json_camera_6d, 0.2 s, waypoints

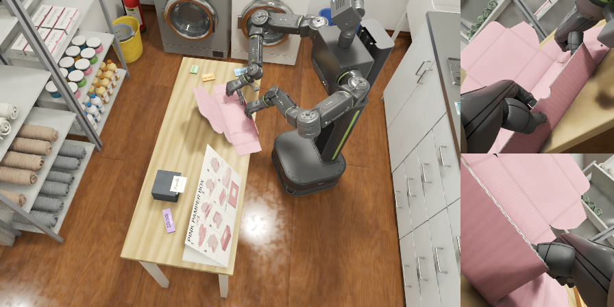R -6 -311 1867, -33 49 81, -86 19 -47, 10, tips 91 12 66, 18 35 53, 4 34 54, -8 31 49, -18 32 46. L 105 -206 1766, -11 51 85, 99 6 9, 0, tips 16 -38 103, 18 -47 105, 3 -43 104, -10 -40 102, -24 -41 92. Base. Camera 1448, 1 -52 -86
{"right": {"position": [-0.006, -0.311, 1.867], "rotation": [0.382, 0.852, -0.359, -0.864, 0.191, -0.466], "gripper": 0.010, "thumb": [0.091, 0.012, 0.066], "index": [0.018, 0.035, 0.053], "middle": [0.004, 0.034, 0.054], "ring": [-0.008, 0.031, 0.049], "little": [-0.018, 0.032, 0.046]}, "left": {"position": [0.105, -0.206, 1.766], "rotation": [0.008, -0.856, 0.516, 0.994, 0.065, 0.092], "gripper": 0.000, "thumb": [0.016, -0.038, 0.103], "index": [0.018, -0.047, 0.105], "middle": [0.003, -0.043, 0.104], "ring": [-0.010, -0.040, 0.102], "little": [-0.024, -0.041, 0.092]}, "base": [0.000, 0.000, 0.000]}

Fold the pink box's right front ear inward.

{"right": {"position": [0.001, -0.309, 1.867], "rotation": [0.391, 0.851, -0.351, -0.861, 0.203, -0.467], "gripper": 0.030, "thumb": [0.086, -0.010, 0.065], "index": [0.018, 0.035, 0.054], "middle": [0.004, 0.033, 0.054], "ring": [-0.008, 0.031, 0.050], "little": [-0.018, 0.031, 0.046]}, "left": {"position": [0.103, -0.201, 1.772], "rotation": [0.002, -0.855, 0.519, 0.995, 0.055, 0.087], "gripper": 0.000, "thumb": [0.021, -0.078, 0.069], "index": [0.016, -0.020, 0.089], "middle": [0.005, -0.031, 0.097], "ring": [-0.009, -0.033, 0.099], "little": [-0.024, -0.041, 0.092]}, "base": [0.000, 0.000, 0.000]}
